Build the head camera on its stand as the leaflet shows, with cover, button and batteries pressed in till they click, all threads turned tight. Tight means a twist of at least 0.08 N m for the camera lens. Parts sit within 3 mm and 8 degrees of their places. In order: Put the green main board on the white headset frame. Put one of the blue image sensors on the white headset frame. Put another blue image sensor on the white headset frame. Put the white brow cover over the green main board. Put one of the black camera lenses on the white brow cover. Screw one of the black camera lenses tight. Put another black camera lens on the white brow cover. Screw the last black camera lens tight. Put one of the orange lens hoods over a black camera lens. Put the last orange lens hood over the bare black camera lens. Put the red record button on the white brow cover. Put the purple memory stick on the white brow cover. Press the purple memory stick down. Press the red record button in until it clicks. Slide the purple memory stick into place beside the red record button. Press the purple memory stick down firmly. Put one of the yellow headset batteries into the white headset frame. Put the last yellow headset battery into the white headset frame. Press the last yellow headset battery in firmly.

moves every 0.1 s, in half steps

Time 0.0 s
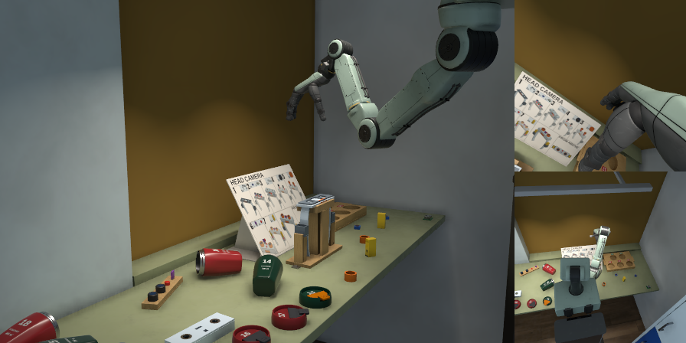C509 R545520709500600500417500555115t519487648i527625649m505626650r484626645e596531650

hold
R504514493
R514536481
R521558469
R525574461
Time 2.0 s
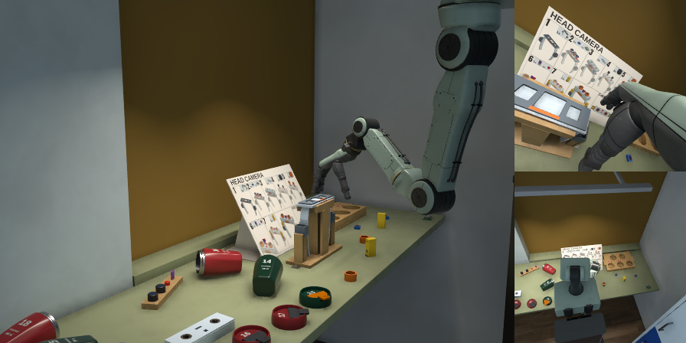C509 R564585680500600500429499570115t519487648i527625649m505626650r484626645e624571596

hold
B500500499
B500500494
B500500484
B500500472
R501500502 B500500462
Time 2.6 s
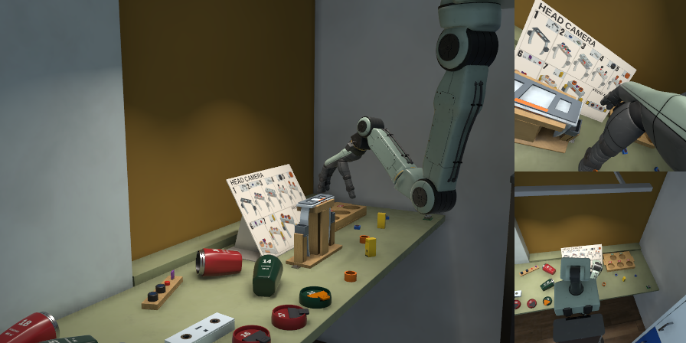C509 R571585685500600501433500574115t519487648i527625649m505626650r484626645e625571597

R503500503 B500500454
B500500447
R502500501500502500500 B500500442
B500500439
B500500438
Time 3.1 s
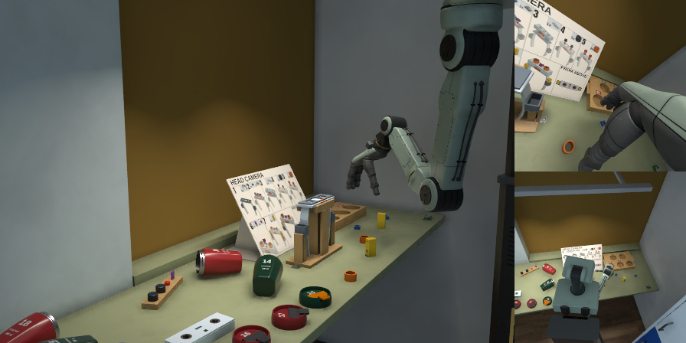C509 R599585699500600500451500587115t519487648i527625649m505626650r484626645e632571602

B500500439
B500500442
B500500447
B500500454
B500500463
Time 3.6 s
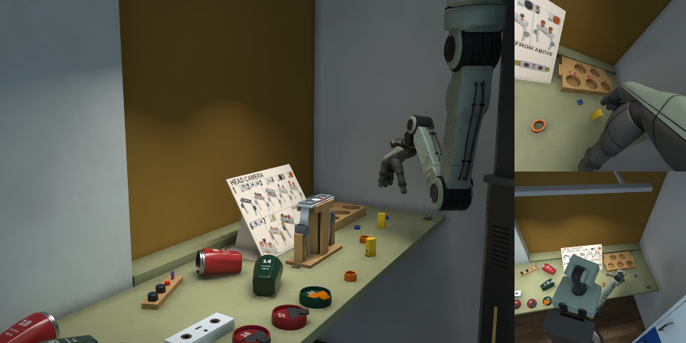C509 R628585707500600500470500595115t519487648i527625649m505626650r484626645e640571605

R498500499 B500500472
B500500482
R496500499 B500500492
B502500494
B506500486
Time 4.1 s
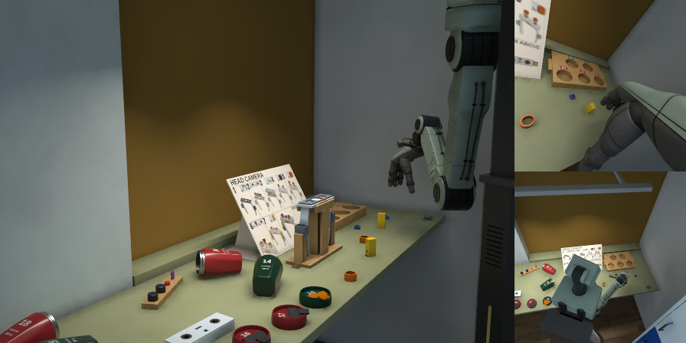C509 R634585708500600501475499597115t519487648i527625649m505626650r484626645e643571606

B511500474
R501502502 B516500463
B519499454
R501500502 B522499447
B524499443
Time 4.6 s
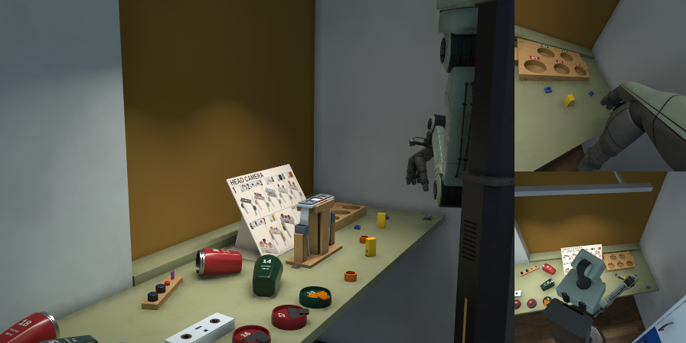C509 R655585718500600501492499600115t519487648i527625649m505626650r484626645e645571615

B525499440
R502500501 B525498438
B525498438
B524499442
B522499448
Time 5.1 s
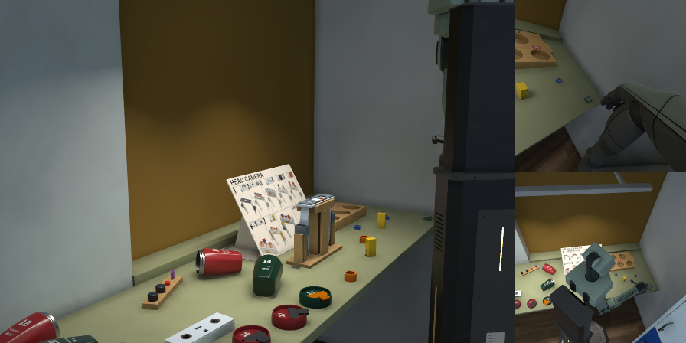C509 R685585726500600500515500599115t519487648i527625649m505626650r484626645e652571628

R498500499 B520499453
B517499461
B512499471
B507500482
R497498497 B503500492
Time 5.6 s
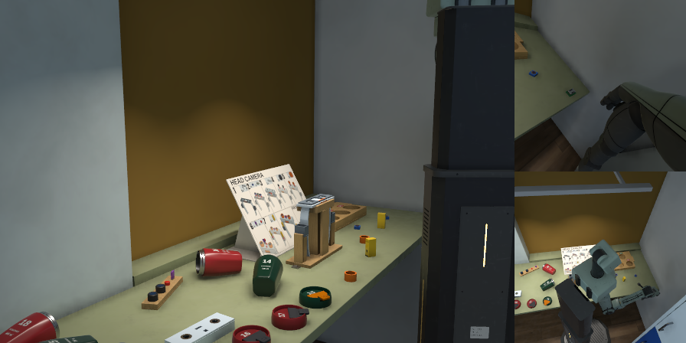C509 R701585727500600500526500597115t519487648i527625649m505626650r484626645e658571634

R496498499500498500500
hold
R500500500
hold
hold
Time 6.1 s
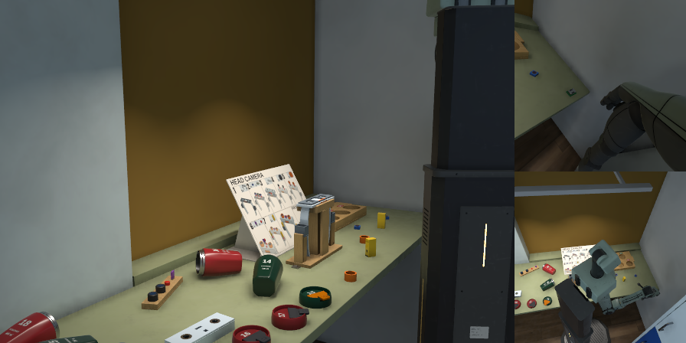C509 R701585727500600500525500597115t519487648i527625649m505626650r484626645e658571634

Rm500499500
Ri498500500m500486501r500492501
Ri495500500m500449485r500462497
Ri494500499m502433456r502429468
Ri495500499m503451448r502439444
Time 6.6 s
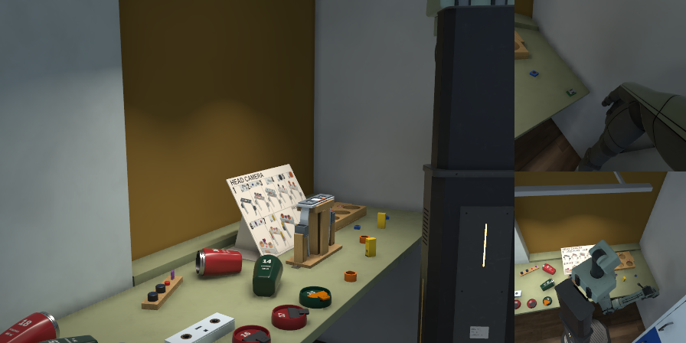C509 R701585727500600500525500597087t519487648i522625649m506561618r484563626e658571634

Rm502481463r504470443
Rr501494468
Rm500499493
Rm500500495
Rr500500499
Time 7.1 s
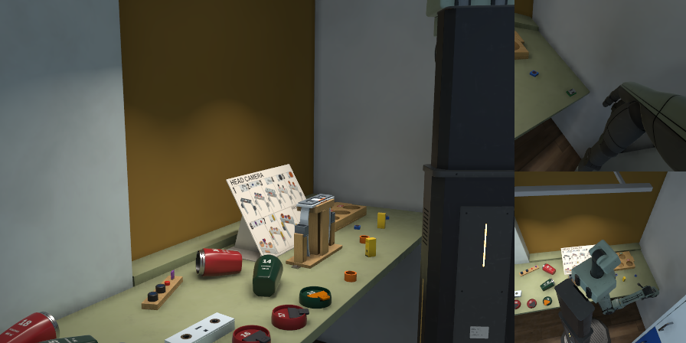C509 R701585727500600500525500597083t520487647i520625648m508552590r486548580e658571634

hold
R499500504500498500500t500502501i500492502
R495504519499490496500t500505501i500488502
R487510540498480491500t500508501i500487501
R480528563499464487500t500510501i500489500
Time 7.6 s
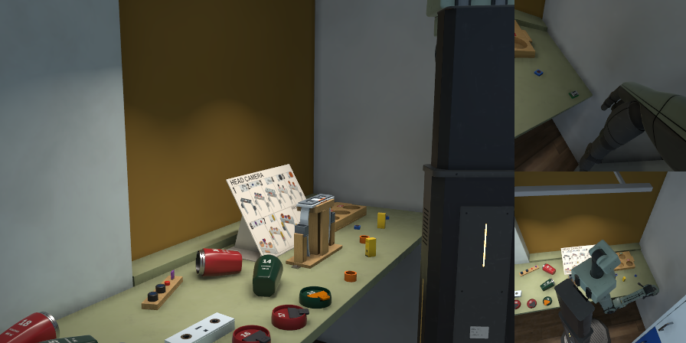C509 R699586733505600500514500599070t520493648i520611650m508552590r486548580e658570637

R476546578500452484500t500509500i500490500
R475552580503448480500t500506500i500490495
R475550576505448481500t500504498i500490490
R476548570509448482500t500504498i501491485
R477548568512446480500t500507500i502491486
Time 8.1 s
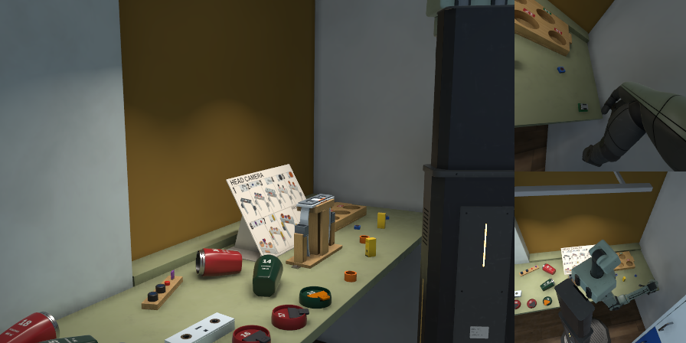C509 R693600755521597509465499594049t520504648i521592636m508552590r486548580e661567647

R479550567514446481500t500508499i502491491
R479550567515448483500t500509495i501496497
R482554565516450486500t500511487i500497500
R482556564518450486500t502511482i500498500
R484554556518456488500t502510486
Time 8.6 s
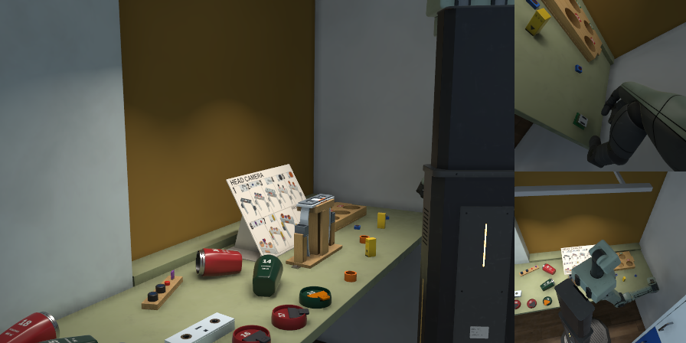C509 R688615774525591533425496566028t521522633i522585631m508552590r486548580e664562658

R488552549517462492500t500505497i500498499
R492550537514470494500t499506503i501491497m500500498r500500498
R496546522509480496500t500499498i500501500m501500500r501500500
R497534510505490497500t501500496i499503501m500500501r500500501
R499514502m500500501r500500501
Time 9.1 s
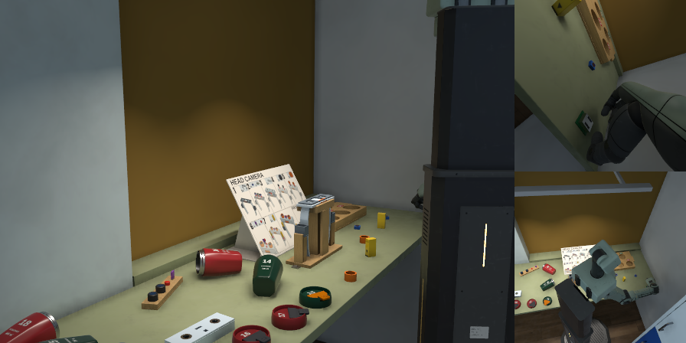C509 R686626782521587545413495550023t522526629i523583630m508552589r487548580e669556668

Rt501502499
Rt501505499i501494498m500500498r500500498
Rt500501500i500501500m500501500r500500499
R500504500i500502501m500500501r500500501
R498508499501498502500t500499501m500500501r500500501
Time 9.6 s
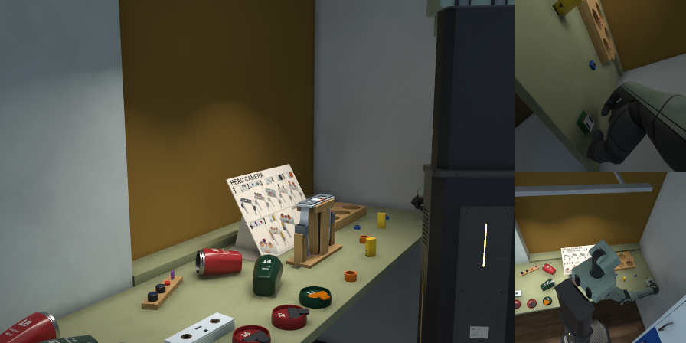C509 R686627781521586546413495550021t522528628i523584631m508553590r487548580e669556667

R496514499
R498520499
R498522499
R500518500
R500514500t500504500i500496500
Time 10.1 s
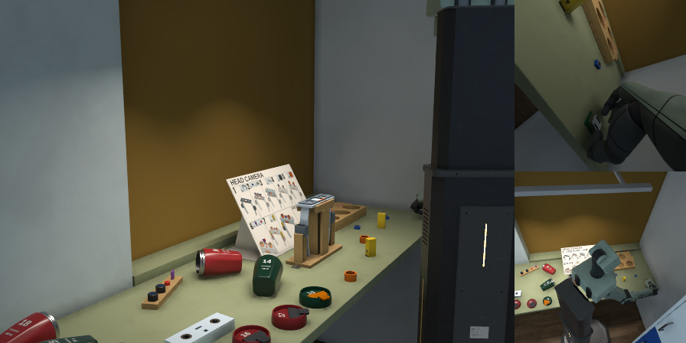C509 R685632781520586546413494549021t522528629i523585631m508553590r487548580e669555669

R500512500t500505500i500495500
Ri501495500
R500502500i501495500
Rt500501500i501495500
Rt500502500i501495500
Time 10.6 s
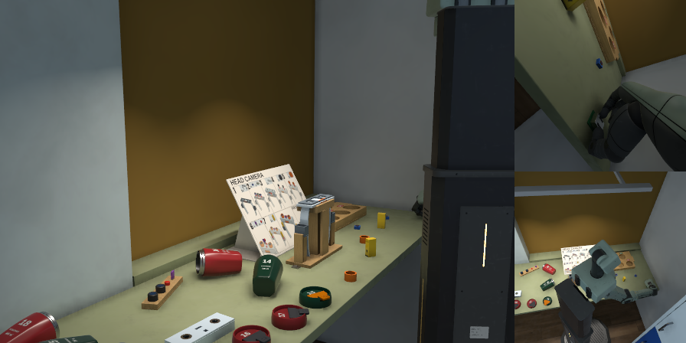C509 R685633781520586546413494549012t522534629i524576631m508553590r487548580e670554670

Rt500503500i500495500
R500500500t500504500i500495500
R500498500t500501499i500498499
R500494500t500503497i501496497m500500497r500500497
R500488500t500506497i501494496m500499496r500500496
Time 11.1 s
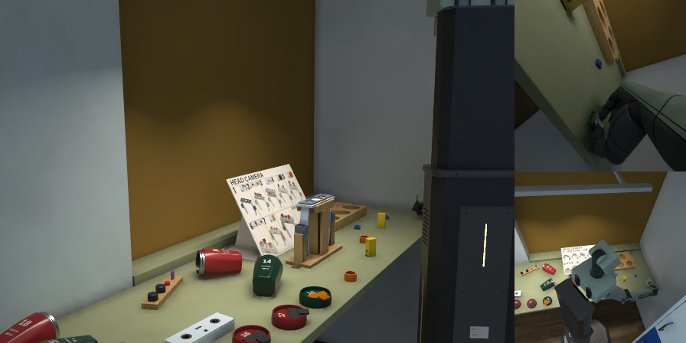C509 R685632781520586546413494549008t522535629i524573631m508553588r487548578e670555669

R500480500t501506497m500500496
R500474500t501507497i502492497m500500496r500500497
R500470500m500500496r500500497
R500476500m500500496r500500497
R500488500m500500496r500501497
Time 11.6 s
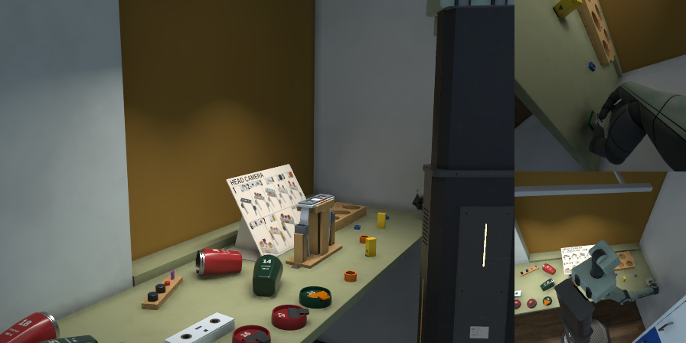C509 R685625781520586546413494549008t523536629i525573631m508552581r487549573e669556667

Ri500492496m500500496r500501497
hold
Rm500501497r500501497
R498484499
R492454498
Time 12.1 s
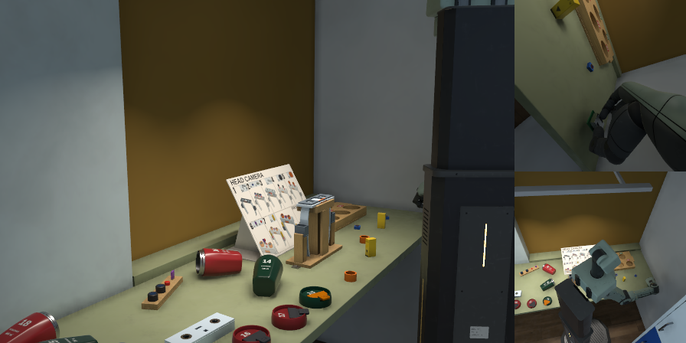C509 R685623781520586546413494549009t523536629i524573631m508553576r487550568e668556667

R479432492m500501499r500502499
R464422486
R448422479
R431426472
R414432466
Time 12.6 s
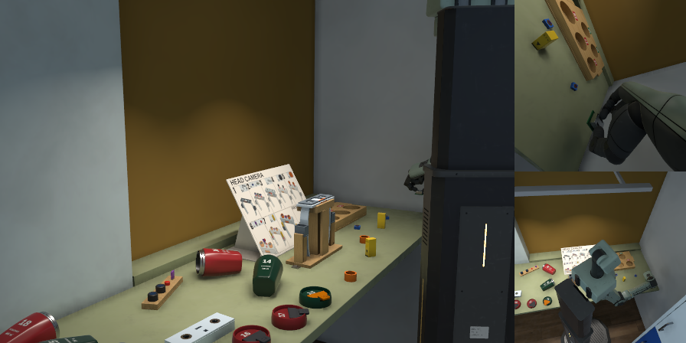C509 R672602776520586546413494549009t523536629i524573631m508554576r487552568e662562659

R404438459
R401446454
R400456449
R399462447
R398466442
